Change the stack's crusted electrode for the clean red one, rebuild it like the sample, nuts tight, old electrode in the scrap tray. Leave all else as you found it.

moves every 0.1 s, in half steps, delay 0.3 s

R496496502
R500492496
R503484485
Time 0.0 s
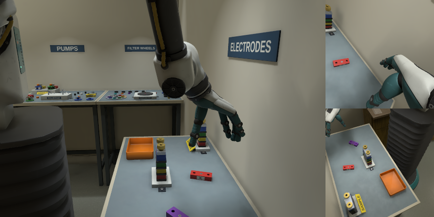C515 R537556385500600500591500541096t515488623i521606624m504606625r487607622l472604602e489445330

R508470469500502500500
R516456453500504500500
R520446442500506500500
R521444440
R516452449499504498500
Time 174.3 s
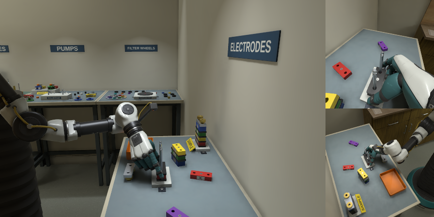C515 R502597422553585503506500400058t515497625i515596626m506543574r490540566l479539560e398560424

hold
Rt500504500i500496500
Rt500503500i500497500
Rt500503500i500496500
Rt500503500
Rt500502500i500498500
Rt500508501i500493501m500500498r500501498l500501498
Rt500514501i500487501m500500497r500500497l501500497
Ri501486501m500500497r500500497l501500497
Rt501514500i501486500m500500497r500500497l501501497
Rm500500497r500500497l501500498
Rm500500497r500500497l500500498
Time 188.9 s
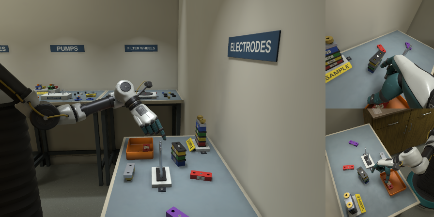C515 R503583465534590526560500420059t515496625i515597625m506543574r490540566l478539559e398558444

R536488479499462498500
R520492490500478500500
R507494496
hold
hold
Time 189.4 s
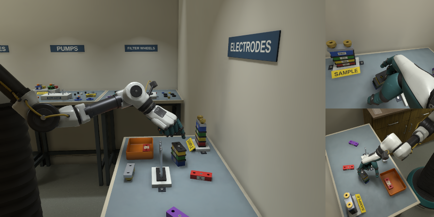C515 R515581459521590538587500451059t515496625i515597625m506543574r490540566l478539559e406554430

B500497498
B500488494
B500476489
B500466484
B500461481
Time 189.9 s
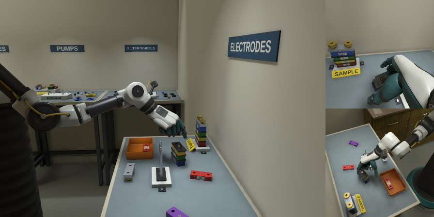C515 R515581457521590537587500450059t515496625i515597625m506543574r490540566l478539559e407554428

B499460480
B499464483
B500474488
B500487494
hold
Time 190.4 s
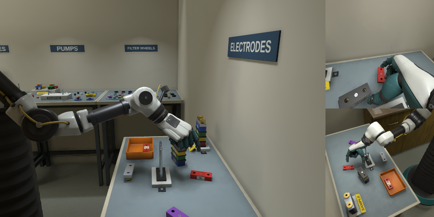C515 R526582427523590537583501445059t515496625i515597625m506543574r490540566l478539559e415554406

hold
hold
hold
hold
hold
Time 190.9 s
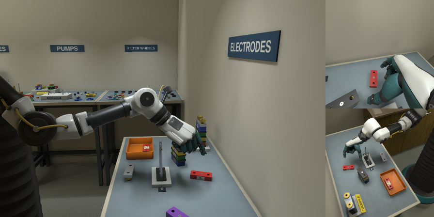C515 R526580425524590536583500444059t515496625i515597625m506543574r490540566l478539559e416554404

hold
hold
hold
hold
R503504496500494500500t500501500i500499500
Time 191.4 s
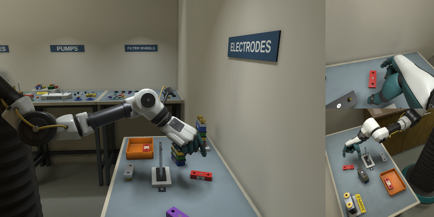C515 R527581423524590536583500444059t515496625i515597625m506543574r490540566l478539559e417554403

R510512493500488500500
R520524487500478500500
R527536483500470500500
R530542480501468497500
R528540481501468497500
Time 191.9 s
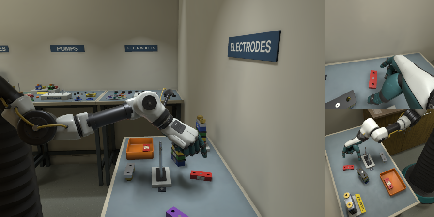C515 R529584422521590538587501451058t515497625i515596625m506543574r490540566l478539559e418552401

R524528485499474498500
R515516490499484498500
R504506495500492500500
hold
hold
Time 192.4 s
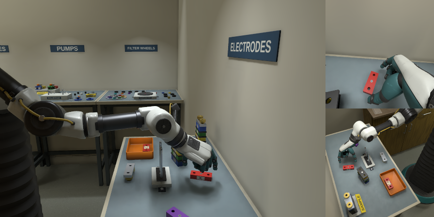C515 R536594418511590542596500474057t515497625i515596625m506543574r490540566l478539559e426545400

hold
hold
R497508506499502498500
R499522512
R500534518
R503536519
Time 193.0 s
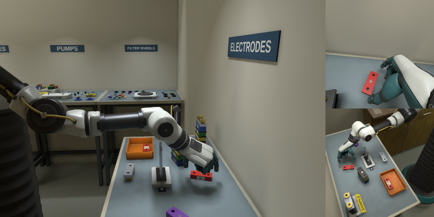C515 R536594418511590542597500475057t515497625i515596625m506543574r490540566l478539559e426544400

R500528518
R499516512
hold
R496498502
hold
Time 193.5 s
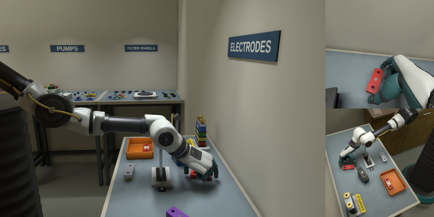C515 R537603422511590542597500474057t515497625i515596625m506543574r490540566l478539559e429541407

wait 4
R496494500
hold
hold
R496494500
hold
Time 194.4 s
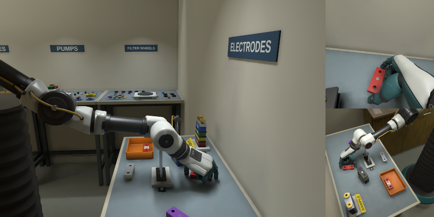C515 R537604422512590542597500474057t515497625i515596625m506543574r490540566l478539559e430540407

hold
Rt500504500i500494500
hold
Ri500495500
Rt500503500i500495500
Rt500503500i500494500
Rt500503500
Rt500499500i500498500
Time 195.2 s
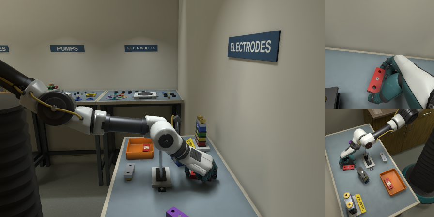C515 R537604422512590542597500474050t515502625i515589625m506543574r490540566l478539559e430540407

Rt500506500i501494500m500500499r500500499l500500499
Rt500512500i501488500m500500497r500500497l501500497
Rt500516500i501486500
Rt501514500m500500497r500500497l501501497
Rt501515500i501484499m500500497r500500497l501501497
R496488500m500500497
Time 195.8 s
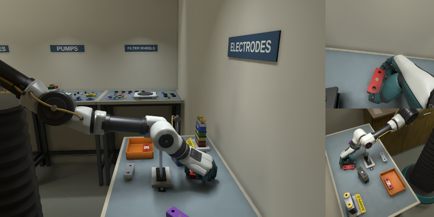C515 R537604422512590542597500474046t515504625i515586625m506543572r490540564l479539558e430540407

R496476500m500500497r500500497l500500498
R491458500502504499500
R485440501502512499500t501516500m500500497r500501497l500500498
R470432502500524500500
R454432503500540500500m500500497r500501498l500501498
